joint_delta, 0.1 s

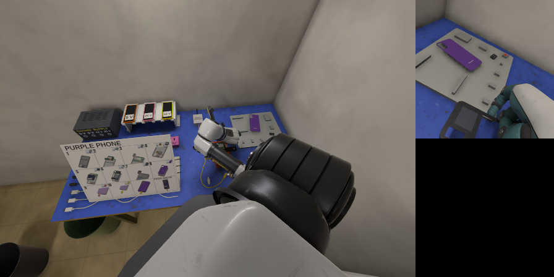R joints -10 22 104 -16 -108 131, 280 -460 69, 20 -16 -97, -61 -79 0, 35, tips 15 13 112, 15 80 113, 7 45 63, -10 42 56, -22 42 51. Torso joints 443. Base. Head -47 55. Camera 40 -57 735, 39 -41 -82, -73 -68 0

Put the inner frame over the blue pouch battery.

R499420512423482488485t500507499i501493499m500500500r500500500l500500500 B500500500
